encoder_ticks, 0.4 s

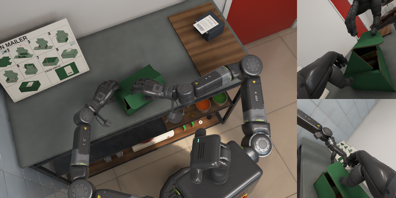R joints 114 36 -88 120 38 -47 72, 528 44 1037, 47 40 -79, 60 51 62, 46, tips 16 16 124, 21 78 126, 4 77 125, -12 78 121, -28 80 109. L joints 105 47 -91 81 -34 37 122, 632 115 967, 24 -51 -83, -36 75 -56, 46, tips 15 -16 124, 21 -77 126, 4 -78 125, -12 -77 121, -28 -79 109. Torso joints 170. Base. Camera 30 275 2191, 36 -20 -91, -56 -83 -4
3350,2453,1042,3408,2476,1512,2865,46,16,16,124,21,78,126,4,77,125,-12,78,121,-28,80,109,3240,2585,1012,2973,1657,2469,3440,46,15,-16,124,21,-77,126,4,-78,125,-12,-77,121,-28,-79,109,170,0,0,2048

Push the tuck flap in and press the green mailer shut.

3287,2442,1028,3349,2419,1564,2849,46,14,16,124,21,78,126,4,77,125,-12,77,121,-28,80,109,3240,2585,1012,2971,1656,2471,3439,43,15,-16,124,21,-71,125,4,-77,125,-12,-78,121,-28,-80,109,170,0,0,2048
